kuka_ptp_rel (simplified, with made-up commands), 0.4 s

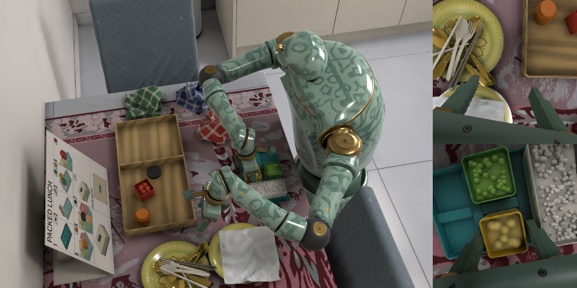R joints 105 -3 -91 99 -117 104 -106, 378 94 41, -18 2 -98, 9 100 0, 64. L joints 104 56 -69 104 116 -109 65, 608 284 156, 33 -9 -94, -28 -96 0, 76. Torso joints 147. Base. Camera 768 1131 1629, -15 -60 -79, -97 26 -1

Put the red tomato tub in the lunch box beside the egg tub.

R: PTP_REL {A1 1.04, A2 -0.04, A3 0.78, A4 0.18, A5 0.78, A6 0.73, A7 -0.08}
R: GRIP(69.2)
